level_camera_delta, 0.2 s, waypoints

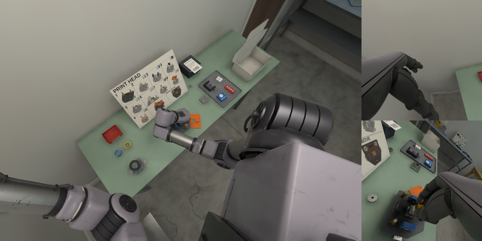R 2 818 340, 0 100 0, 83 0 55, 12, tips 15 33 125, 22 59 125, 5 60 125, -12 43 56, -28 40 51. L -465 415 -7, 0 100 0, 92 0 -40, 96, tips 15 12 123, 26 -105 124, 5 -106 125, -16 -106 122, -40 -102 103. Base. Head -66 68. Camera 1764, 0 93 38, 100 0 0

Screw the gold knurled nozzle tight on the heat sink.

R500500500500505500501t500500499i500501500m500501500r500499500l500500500 B500500500
